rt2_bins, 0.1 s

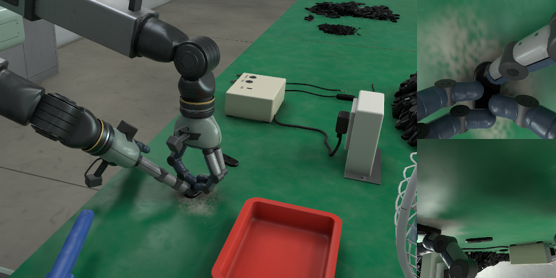R 565 112 20, 42 65 -63, -83 56 2, 126, tips 0 -76 145, 12 74 147, -12 74 147. L 645 99 7, 4 -2 -100, -97 25 -4, 0, tips 0 11 130, 12 -11 132, -12 1 127. Camera 891 -609 475, -27 85 -44, 95 32 4

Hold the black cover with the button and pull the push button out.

0 128 128 128 128 128 128 17 128 128 128 128 128 128 128 128 128 128 128 128 128 128 128 255 128 128 128 128 128 128 128 128 128
